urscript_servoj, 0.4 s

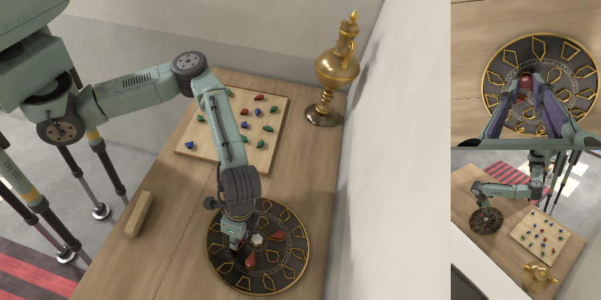R joints -47 101 91 99 -100 -87 -53, 745 -22 48, 0 0 -100, -3 100 0, 24. Torso joints 602. Base. Camera 862 -341 794, -28 59 -76, 90 43 0
servoj([-0.8259, 1.7573, 1.5939, 1.7253, -1.7505, -1.5190, -0.9257])
rq_move(204)
set_torso([0.602])
set_base([0.000, 0.000, 0.0000])

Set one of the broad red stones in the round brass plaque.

servoj([-0.8237, 1.7521, 1.5978, 1.7239, -1.7448, -1.5162, -0.9258])
rq_move(254)
